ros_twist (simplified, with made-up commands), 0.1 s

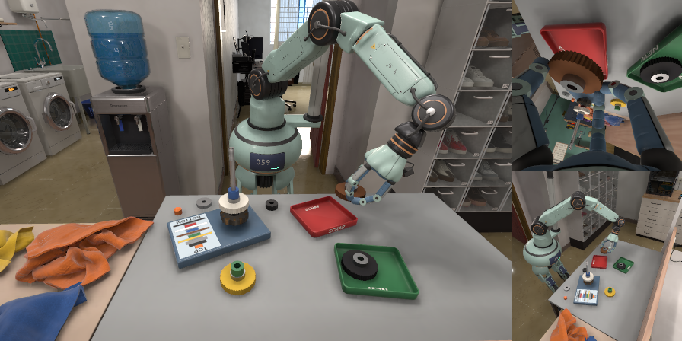R 484 194 112, -9 -49 -86, 97 -23 3, 50, tips 0 -78 145, 7 9 145, -6 8 145. Base. Camera 1043 -61 480, -89 1 -46, 1 100 0

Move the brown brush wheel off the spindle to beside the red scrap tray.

twist: {linear: {x: -0.021, y: 0.189, z: -0.145}, angular: {x: 0.01, y: 0.03, z: -0.02}}
gripper: {position: 0.035}
thumb: {thumb_x: 0.000, thumb_y: 0.000, thumb_z: 0.000}
index: {index_x: 0.000, index_y: 0.000, index_z: 0.000}
middle: {middle_x: 0.000, middle_y: 0.000, middle_z: 0.000}
cmd_vel: {linear: {x: 0.000, y: 0.000}, angular: {z: 0.00}}
